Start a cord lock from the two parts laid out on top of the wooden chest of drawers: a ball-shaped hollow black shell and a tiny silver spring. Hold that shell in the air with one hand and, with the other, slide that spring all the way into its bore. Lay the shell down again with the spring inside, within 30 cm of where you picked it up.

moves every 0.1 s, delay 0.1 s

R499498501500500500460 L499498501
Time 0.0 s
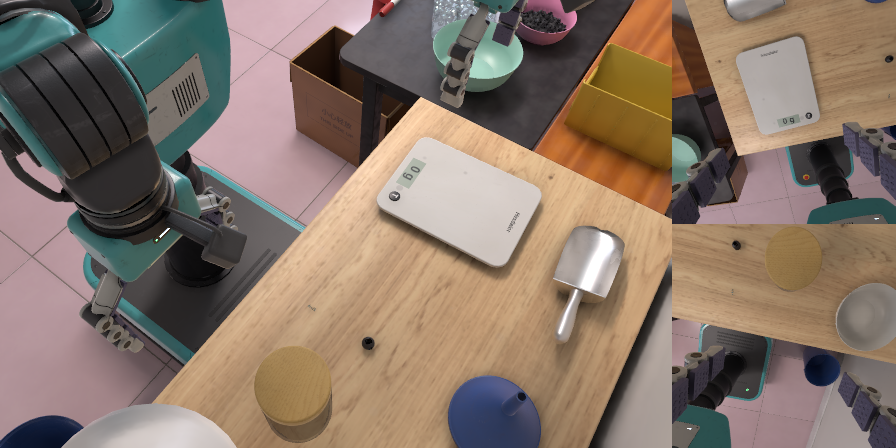C558 R459619305500600500442500419116e399502368 L539610372500600500442500419116e464506434

R503500503500500500460
R508503506500500500460
R516507510500500500460
R523511513500500500460 L500499501
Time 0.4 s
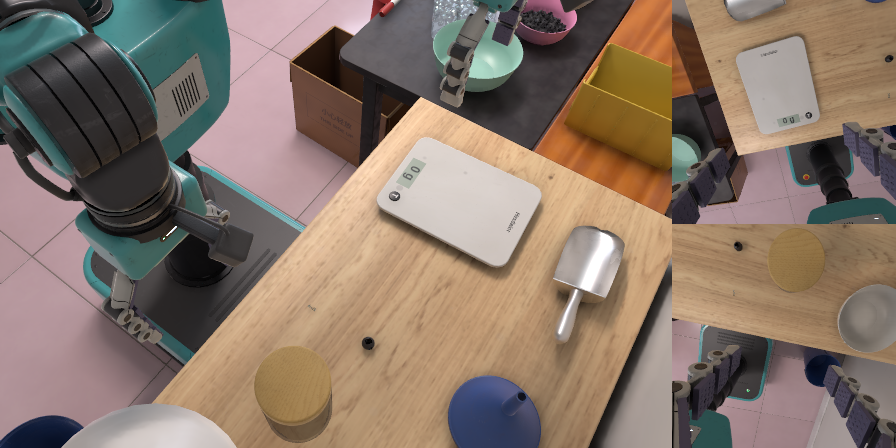C558 R462621306500600500442500419072e401502368 L539609372500600500442500419116e464506434

R531516517500500500460
R537521521500499500460
R541527523500499499474
R543532524
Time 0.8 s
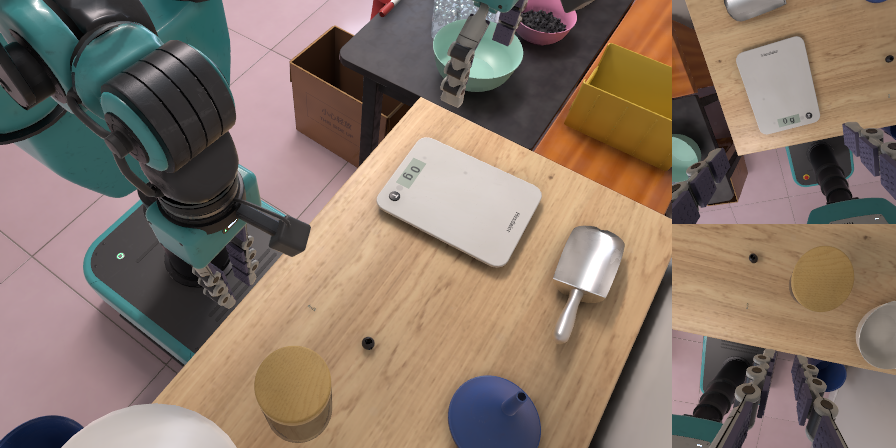C558 R474628313499600500442499418011e410505364 L539610373500600500442500419116e464506434

R541537523
R538541521
R531544517
R525546514500499500500
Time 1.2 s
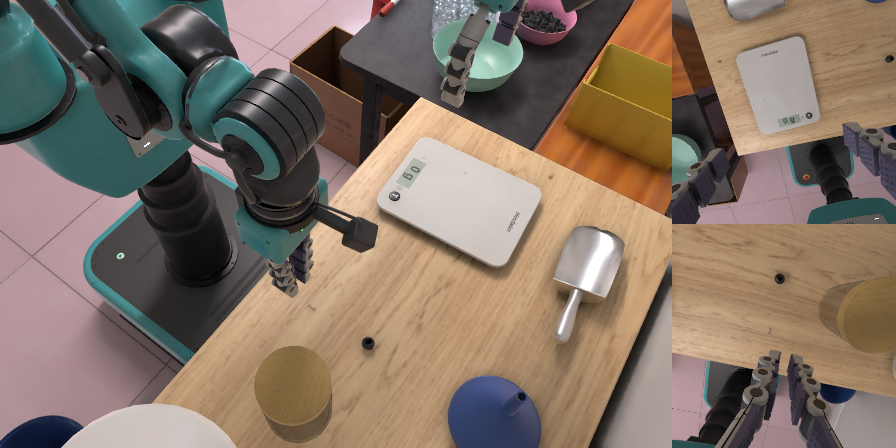C558 R488643320500600500443500418011e425512359 L539610373500600500442500419116e464506434

R517544510
R510539507
R505530504
R502522502
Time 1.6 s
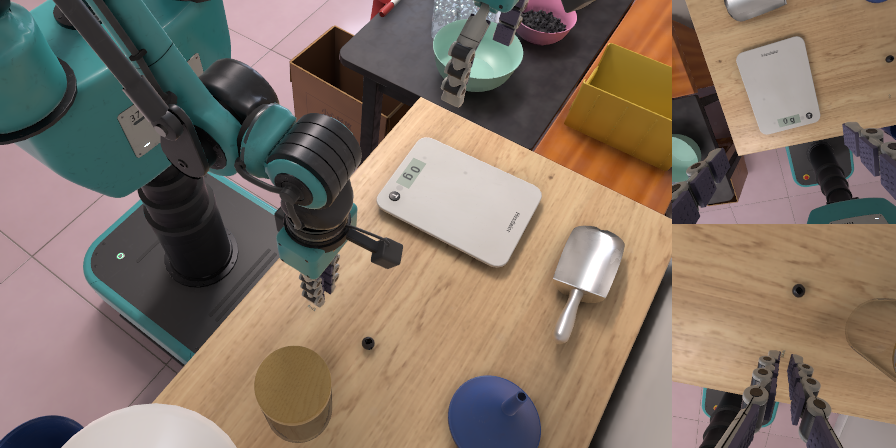C558 R493658323500600499443499418011e437521354 L540610373500600500442500419116e464506434

R500513501
hold
hold
hold
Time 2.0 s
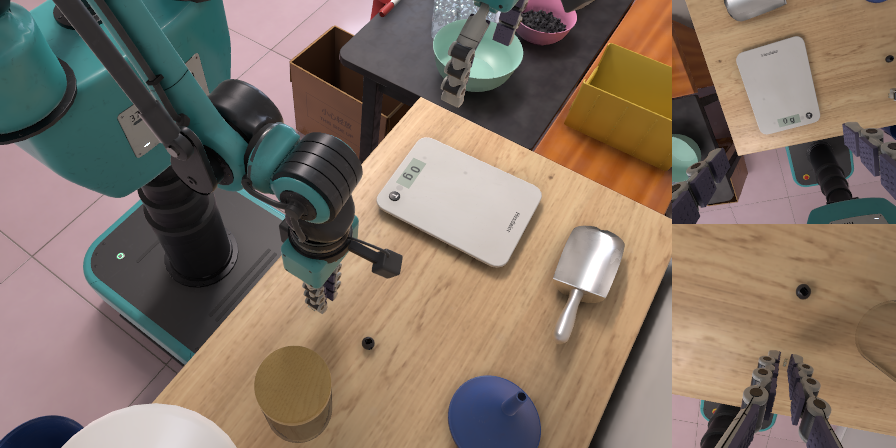C558 R493661323500600500443500418011e439524353 L539610373500600500442500419116e464506434

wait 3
R499497500
hold
hold
R499498501
hold
hold
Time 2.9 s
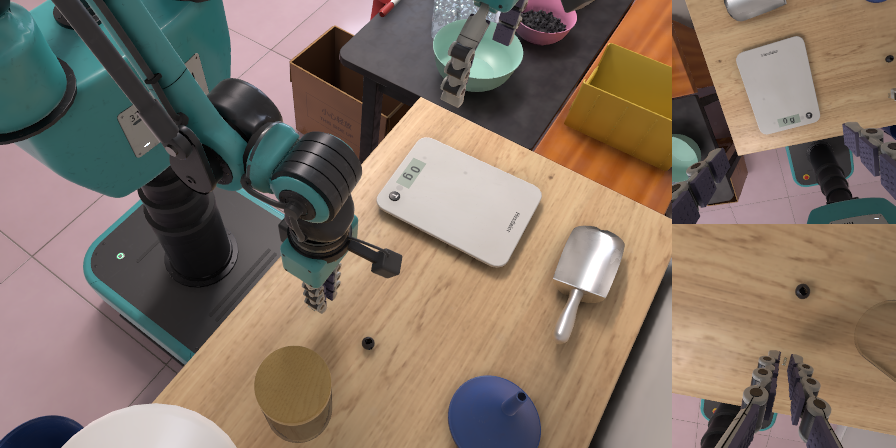C558 R493661323500600500443500418011e439523353 L539610373500600500442500419116e464506434

R498500500
R497501500
R495503500
R495504500
R496504499
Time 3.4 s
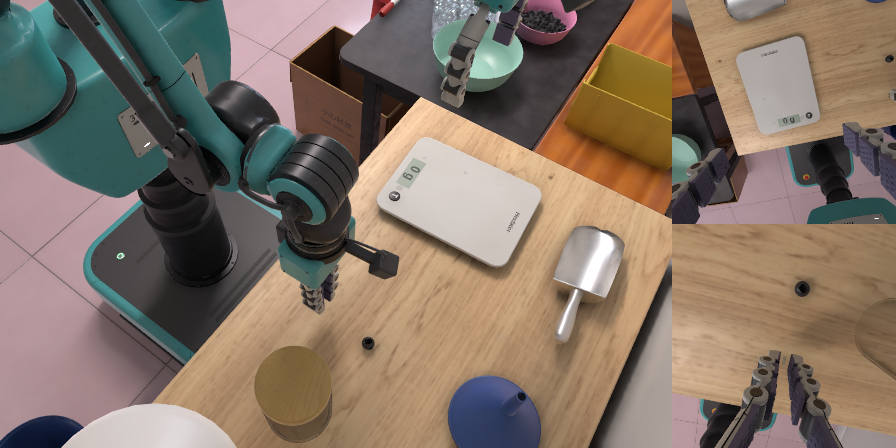C558 R492662323500600500443500418011e439524353 L539610373500600500442500419116e464506434

R498505499501501499500
R499504499
R500503500
R500502500500500500500
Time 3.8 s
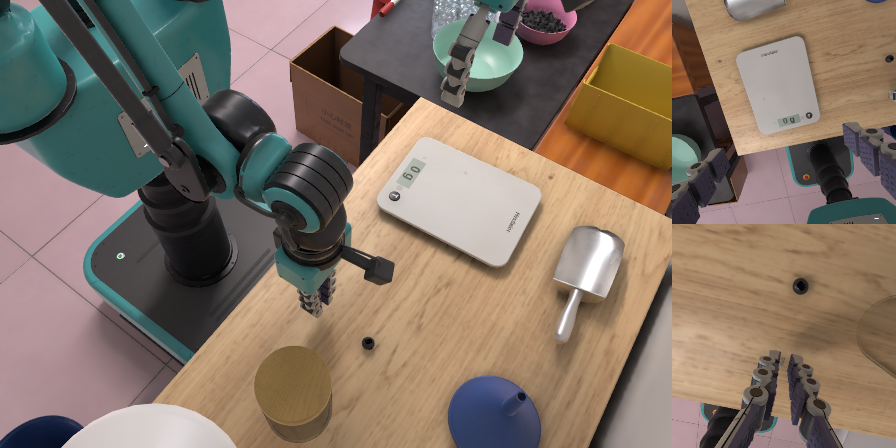C558 R491664322501600501443501418011e440525351 L539610373500600500442500419116e464506434

R500501501
R500501500
R500501500
R500501500
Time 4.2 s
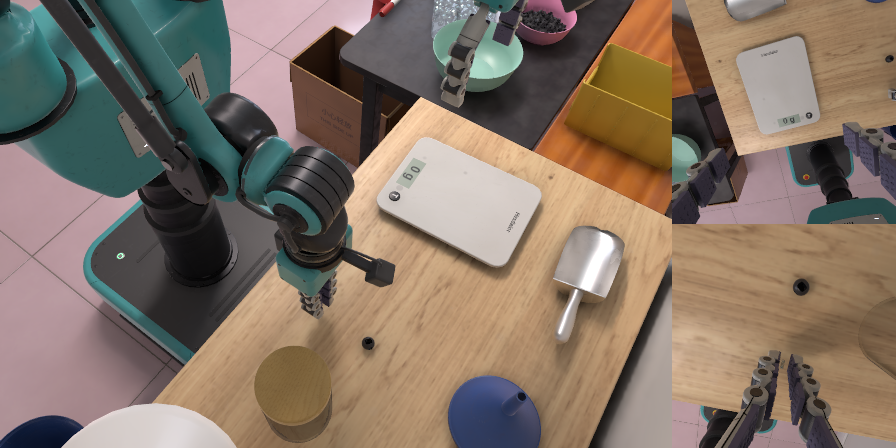C558 R492665322500600500443501418011e441526351 L539610373500600500442500419116e464506434

R500501500
R500502500
R500502500
R500502500
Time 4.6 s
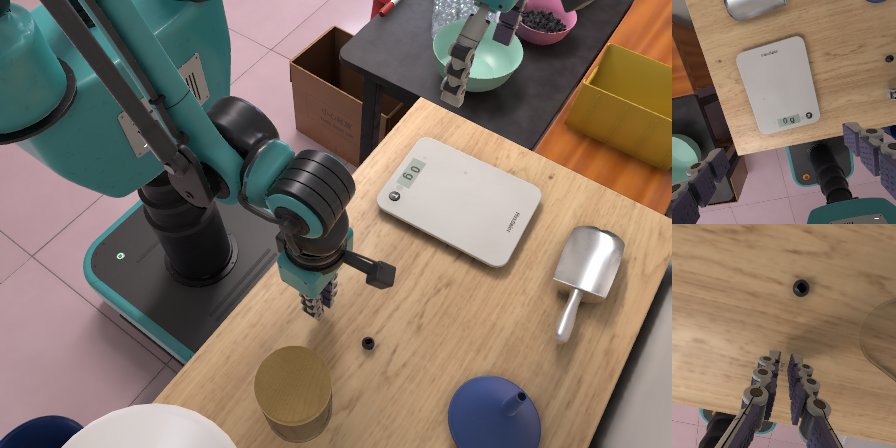C558 R492666322500600500443501418011e441527351 L539610373500600500442500419116e464506434

R500501500
R500501501
R500501501
hold
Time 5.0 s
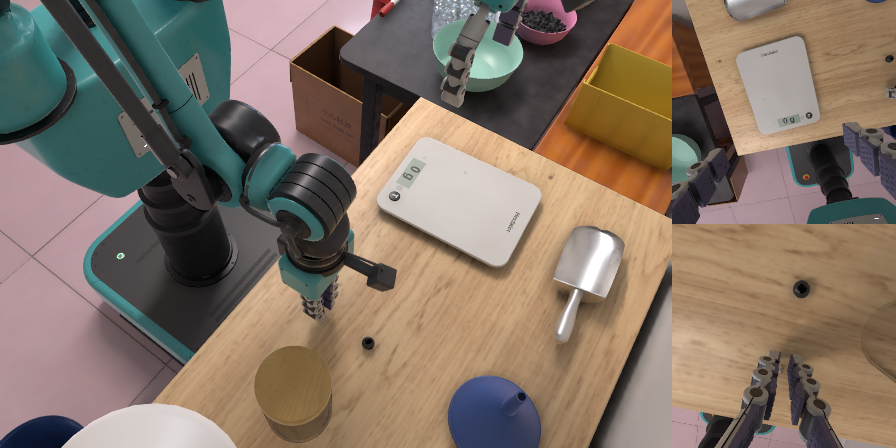C558 R492667322500600500443501418011e442528350 L539610373500600500442500419116e464506434

hold
R499499500500500500496
hold
hold
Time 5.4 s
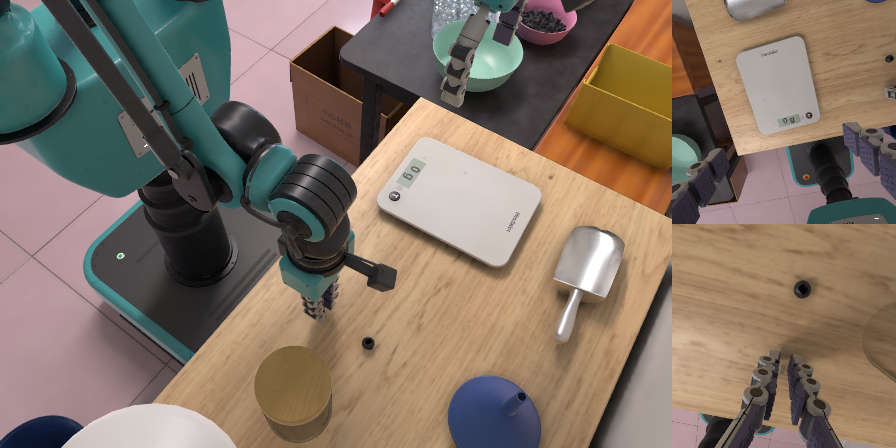C558 R492668322500600500443501418005e442528350 L539610373500600500442500419116e464506434

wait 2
R499497501
R499494501
R499492501
R499491500
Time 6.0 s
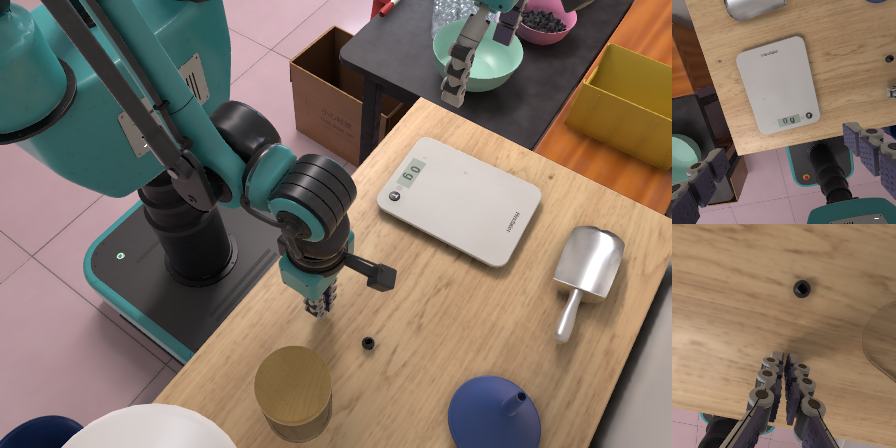C558 R492667322500600500443501418004e442527351 L539610373500600500442500419116e464506434

R499492500
R500492500
R500492500
R499491501
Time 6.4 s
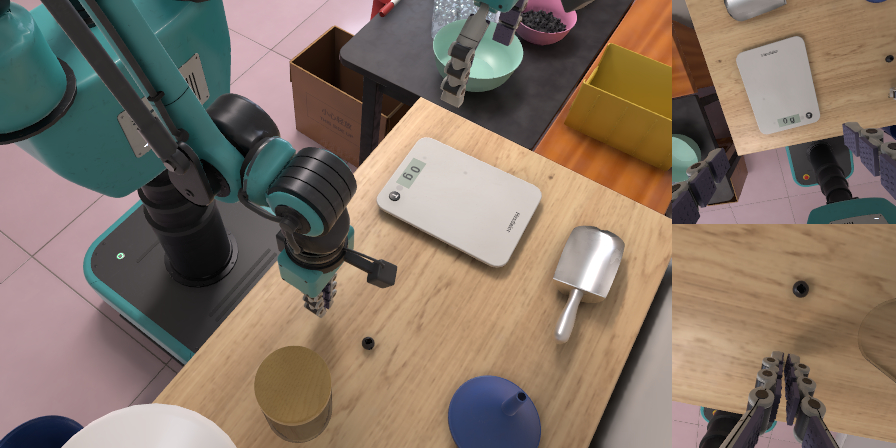C558 R492664322500600500443501418004e440525351 L539610373500600500442500419116e464506434

R499491501
R499491501
R499492500
R499492500
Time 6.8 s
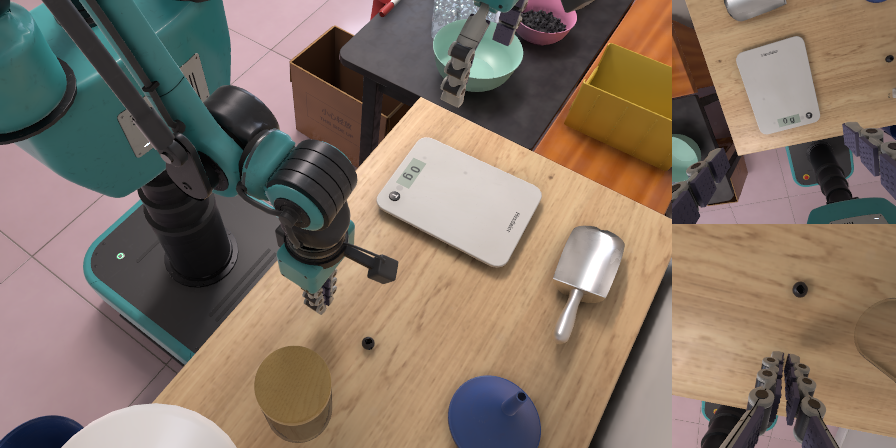C558 R492662322500600500443501418004e439524352 L539610373500600500442500419116e464506434

R499493500
hold
hold
hold
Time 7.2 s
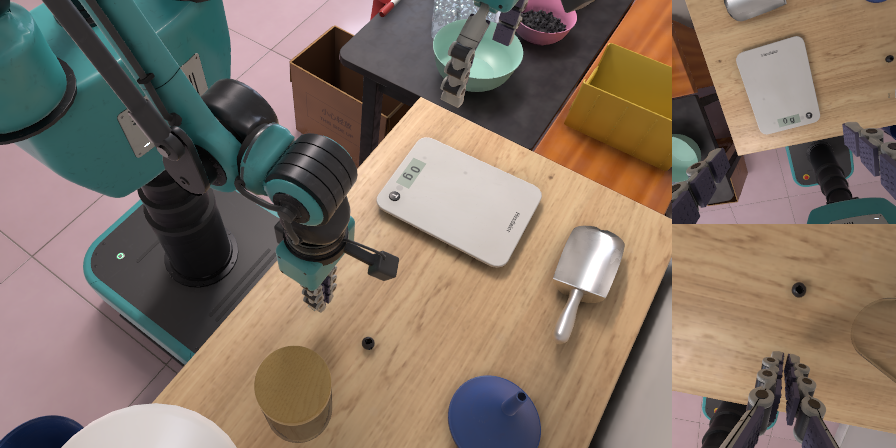C558 R492660322500600500443501418004e438523353 L539610373500600500442500419116e464506434

R499499501500500500507
R499501501
R499503501
R499505500
R499506500
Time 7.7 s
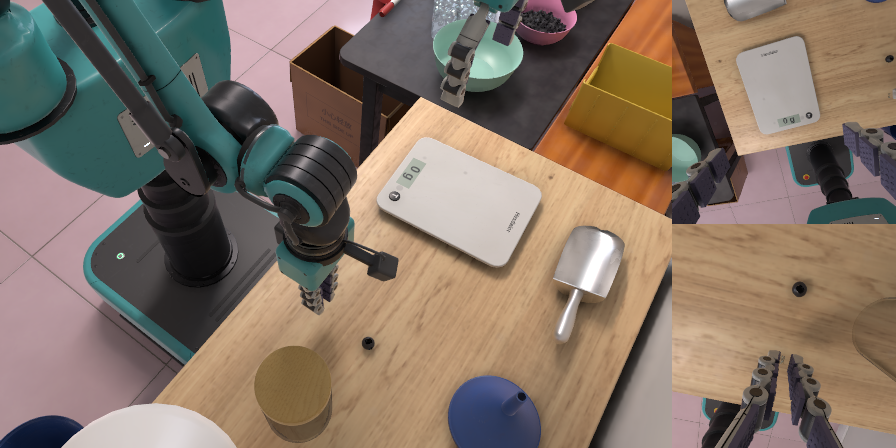C558 R492661322500600501443501418011e439523352 L539610373500600500442500419116e464506434

R498506500
R498505501499499500500
R498505501
R499505501
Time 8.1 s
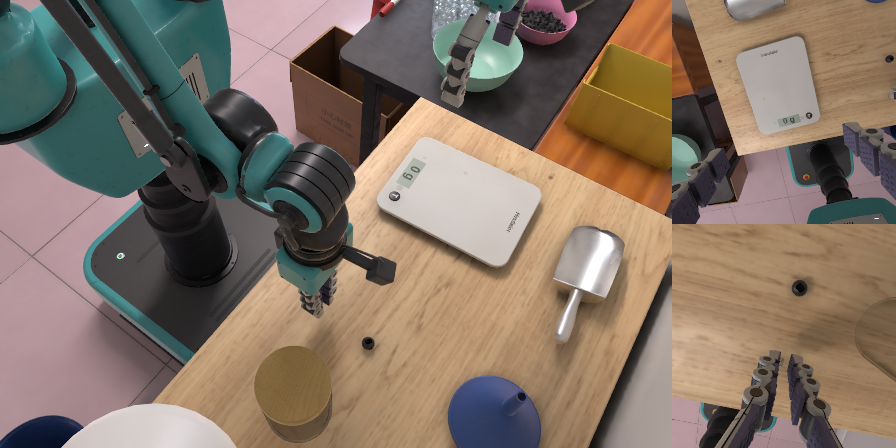C558 R492664322500600500443500418011e440525352 L539610373500600500442500419116e464506434

R499506501
R499506501
R499506501
R499505501
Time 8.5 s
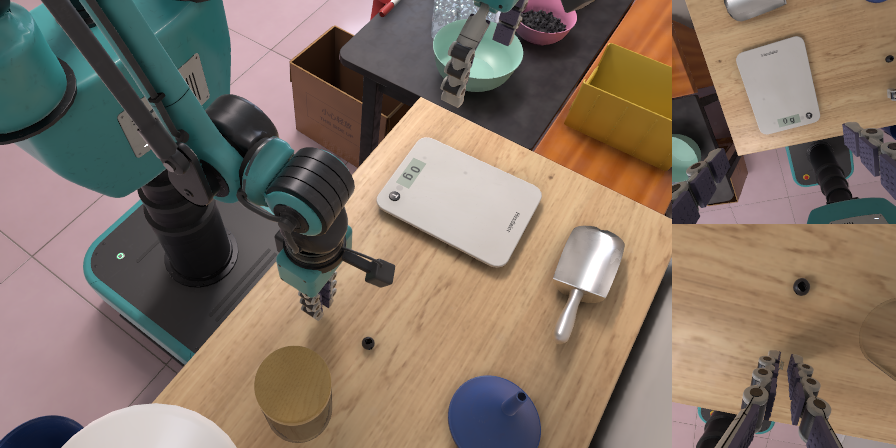C558 R492666322500600500443500418011e441527351 L539610373500600500442500419116e464506434

R499505500
R499505500
R499505500
R500505500
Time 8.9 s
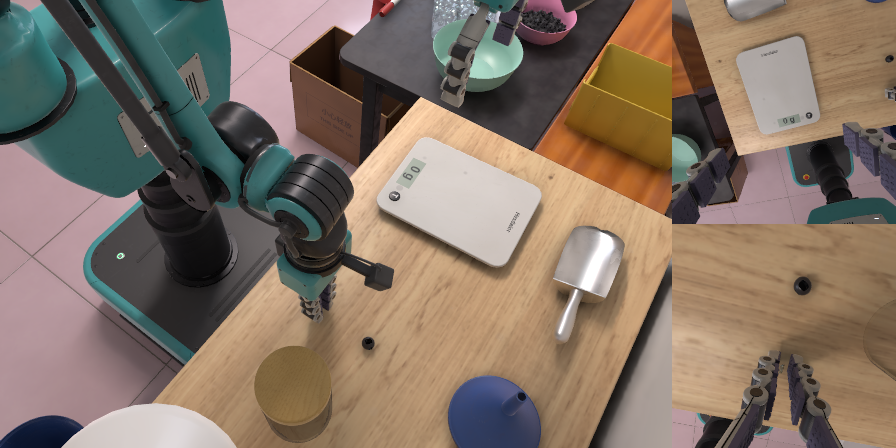C558 R491669322500600500443500418011e443528350 L539610373500600500442500419116e464506434

R500504500
R500503501
R500502501
R500501501
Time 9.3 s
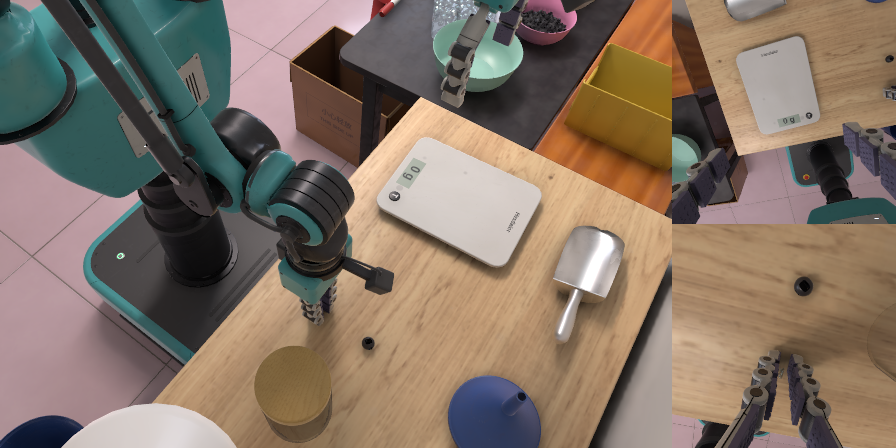C558 R492671322500600500443500418011e444530350 L539610373500600500442500419116e464506434

R500501500
R500501500
R499499500
hold
hold
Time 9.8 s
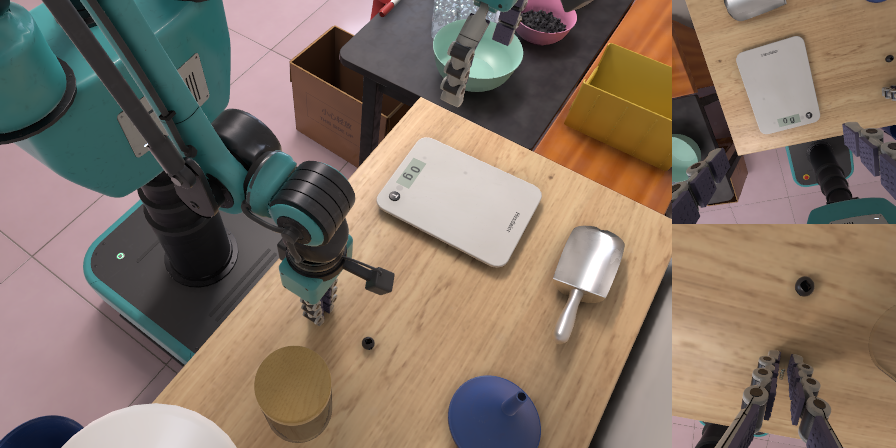C558 R492671322500600500443500418011e444530349 L539610373500600500442500419116e464506434

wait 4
R499500500500499500496
hold
hold
hold
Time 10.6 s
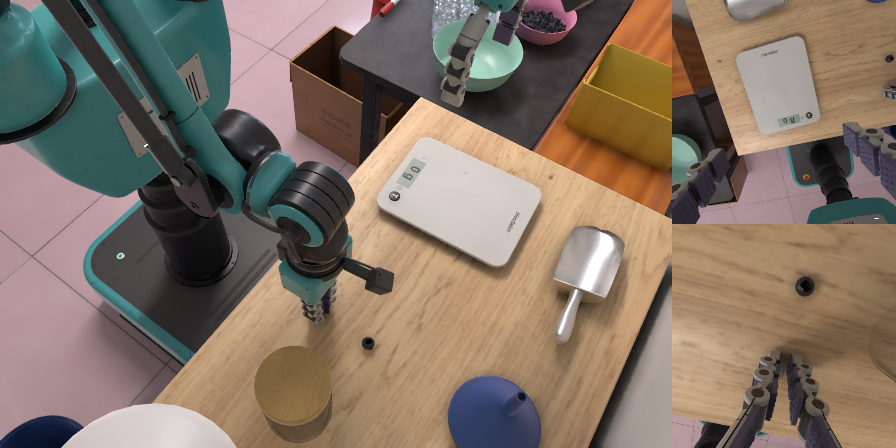C558 R492671322500600500444500417004e444530349 L539610373500600500442500419116e464506434

hold
R500497500
R500493500
R500487501
R499483501
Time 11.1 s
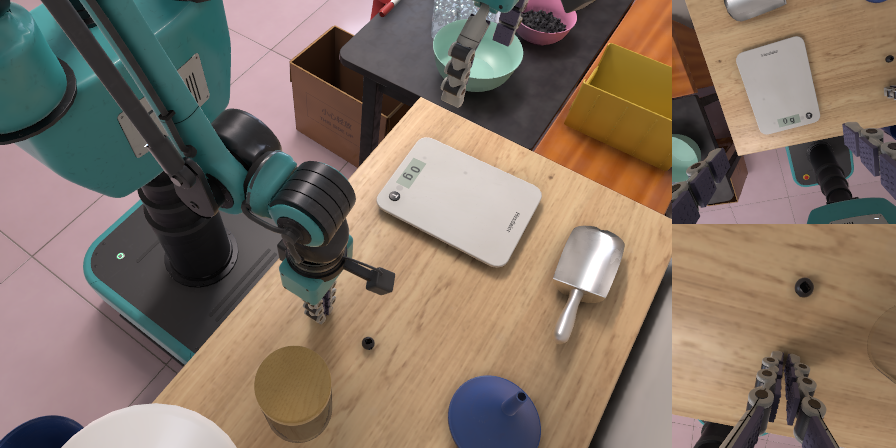C558 R492669322500600500444500417004e443529350 L540610373500600500442500419116e464506434

R499482501
R499483500
hold
R499494501
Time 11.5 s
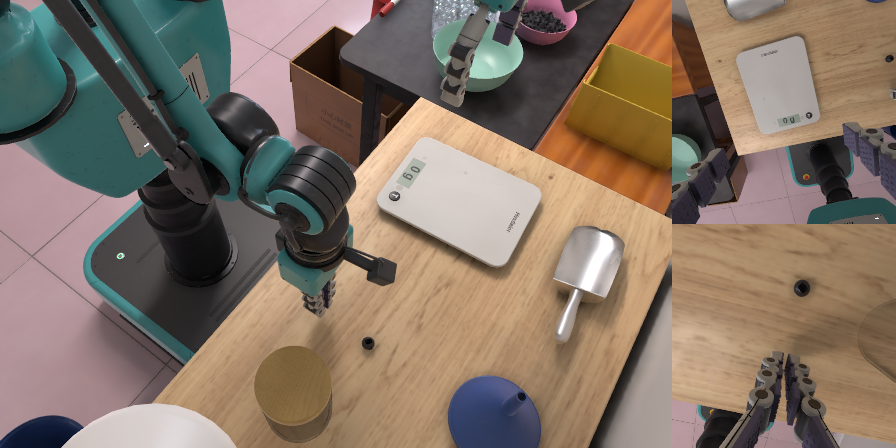C558 R492664322500600500444500417004e440525352 L539610373500600500442500419116e464506434

hold
hold
hold
R499495500500499498500 L497500497500498500460
R499492500500497496500 L495501492500497501460
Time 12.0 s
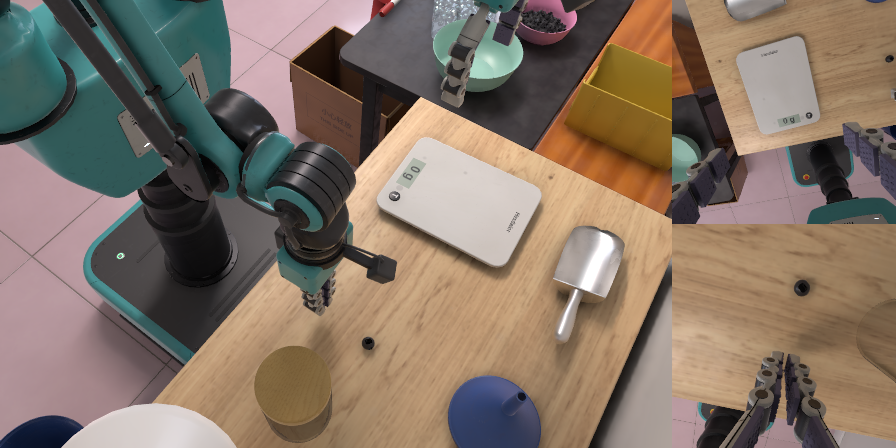C558 R492664322501600500444500417004e440525352 L539610372500600500442500418116e464506434

R498487500500494493500 L492503486500495502460
R497484500500491490500 L490505481500493502500
R496479500500488487500 L488508476500490503460
R495476499501486484500 L485509472500488503460
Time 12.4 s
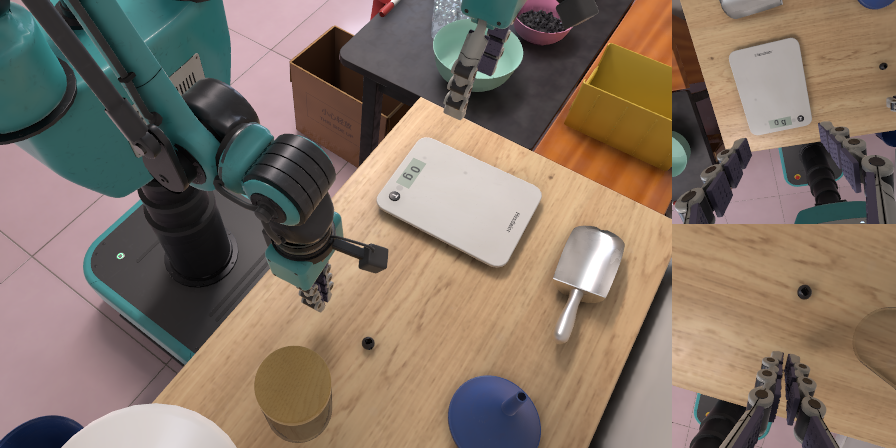C558 R491659322511599501453506412004e434520353 L536612366497600500449499414074e465508430

R495474499501485483500 L483511467500486504460
R494474499501485482500 L481513464500485505473
R494474499500485482500 L481515462500485505500
R494474499500485482500 L481516461500484505500
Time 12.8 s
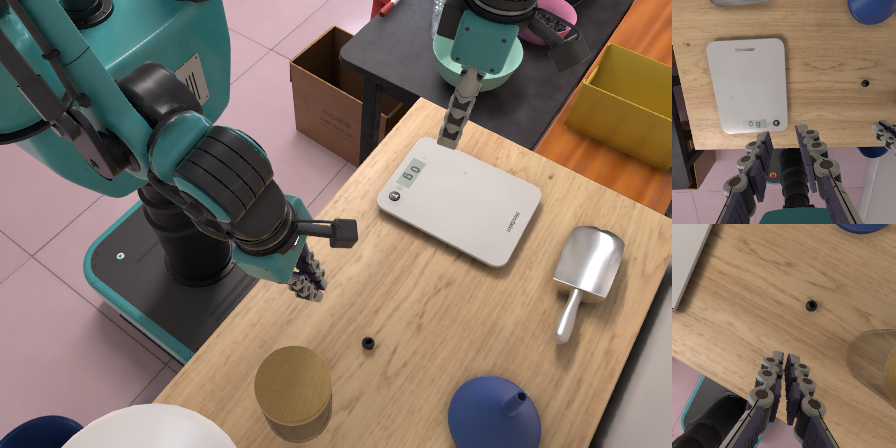C558 R489650322531595506472515405004e424514353 L531617354492600500465497406029e469512423

R494473499500484483500 L481517461501484505500
R493473499501484483500 L481518462500484505500
R494474499501484482500 L481520463500484505500
R494474499501485482500 L481521464500484505500
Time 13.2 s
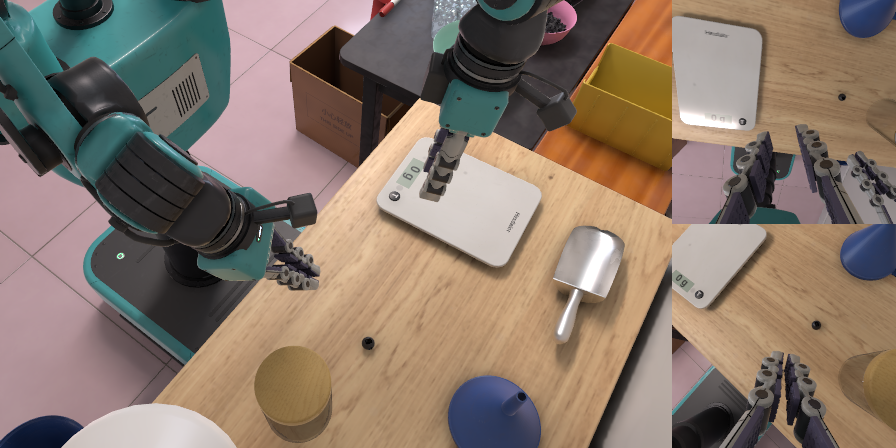C558 R487641321548586515495520402004e416510353 L524624340486599499484497401029e472517414

R494474499500485482500 L482523464500483505500
R493474499500485482500 L483525465500483505500
R493475499501484482500 L484527467500484505500
R494475499501484482500 L484529469500484505500
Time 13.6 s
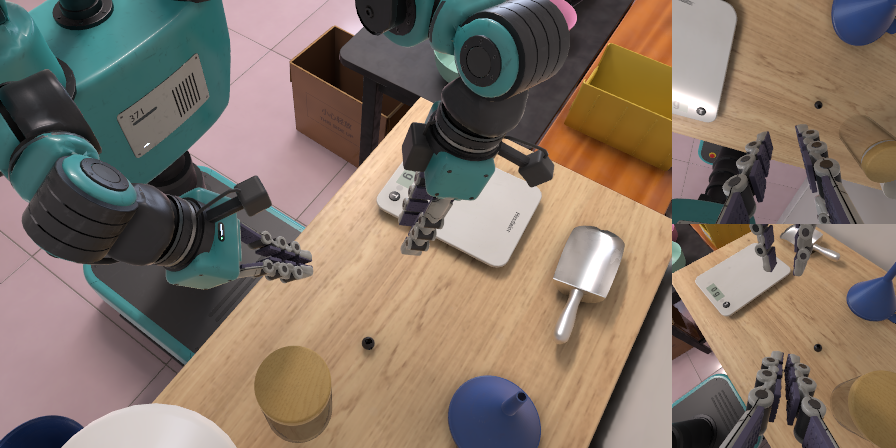C558 R485632320562574525517519403004e410509350 L518633327481598496505497400029e475525405

R494475499501484483500 L485531471500484505500
R494475499501484483500 L486534474500484505500
R494475500501484482500 L488536478500484505500
R495475500501484482500 L490537481500484505500
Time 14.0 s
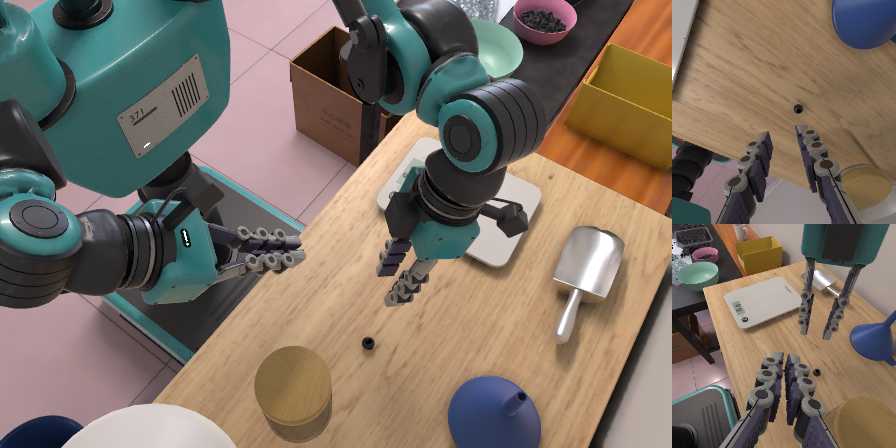C558 R483624319570560539539514409004e408511345 L513645317476597493524499403029e477534397

R496476501501484483500 L493535486500486504500
R497477502501485484500 L495532491500489503500
R500483505501487486500 L497528495499493502500
R503490507501489488500 L498523498
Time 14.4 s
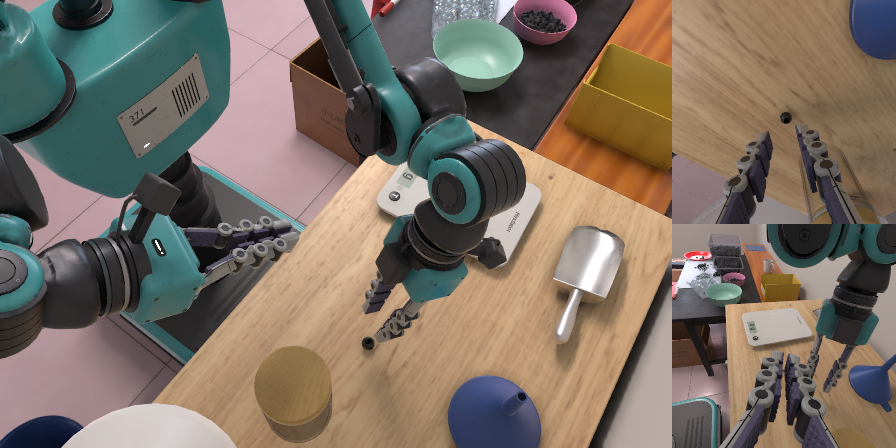C558 R482616319572545552556505418004e408513340 L511658313473596489538500408029e480542392

R505497507501492491500 L499517499
R504501506500494493500 L500512501500500500500
R502502504 L500506501
hold
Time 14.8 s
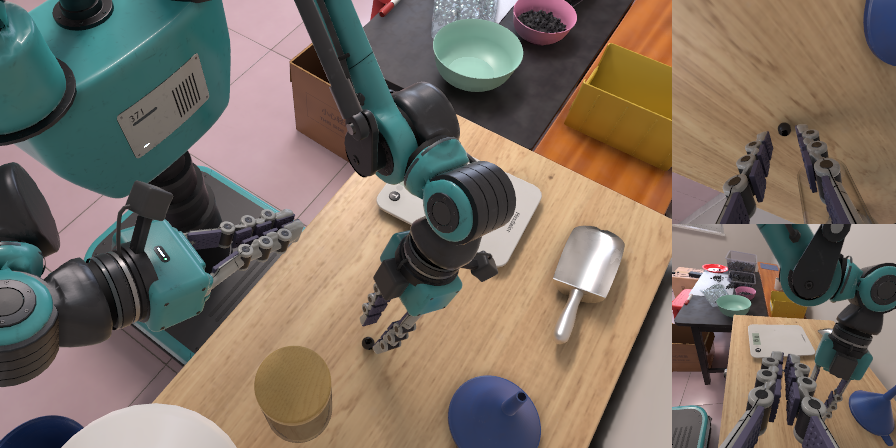C558 R483616321572538558563500422004e410517336 L511663312473596489539500408029e481546390

hold
hold
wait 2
R501498502 L500497502
hold
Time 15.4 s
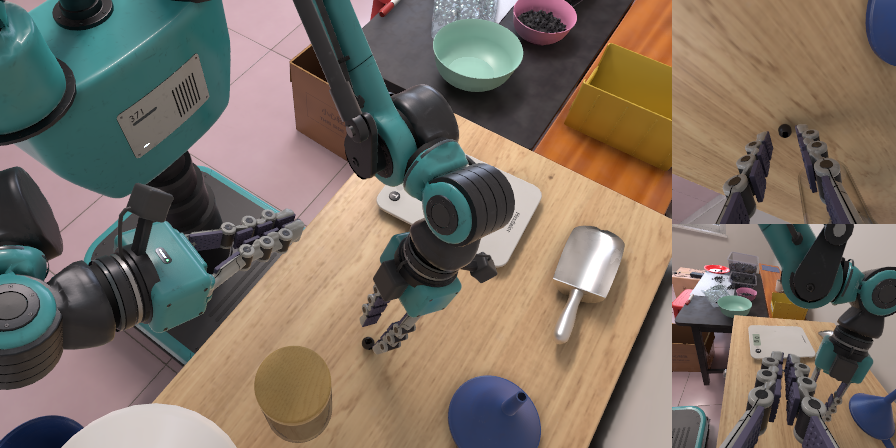C558 R483617321572538558563500423004e410517336 L511663312473596489539500408029e481546390

hold
hold
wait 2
L499501501500502500500
L499503500500504500500
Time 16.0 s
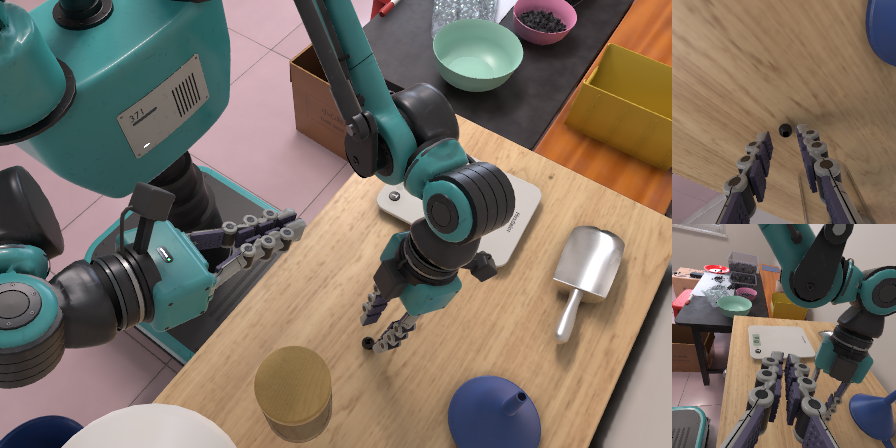C558 R484617321572538558563500423004e411517336 L511663312473596489539500408029e481546391

L500505500500506500500
L500505500500506500500
L500506500500506500500
L500505500500505500500
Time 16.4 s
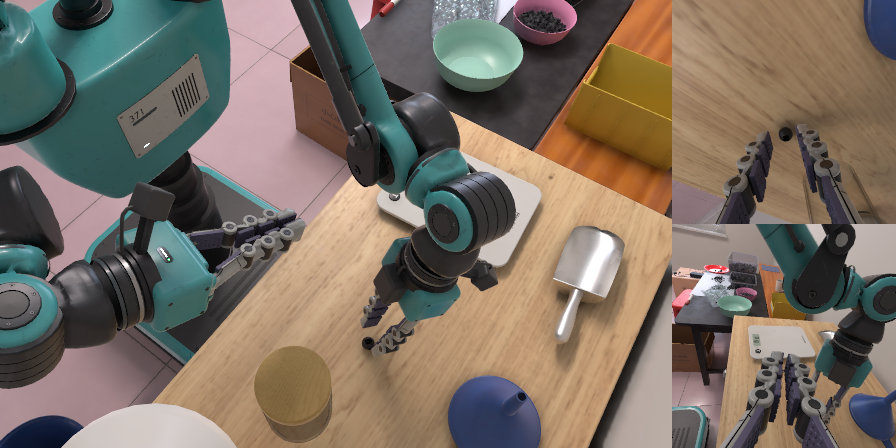C558 R484617321572538558563500423004e411517336 L511666312472596491532500405029e481548389

L500505500499505500500
L500505500499505500500
L500505501500506500500
L500505501500505500500
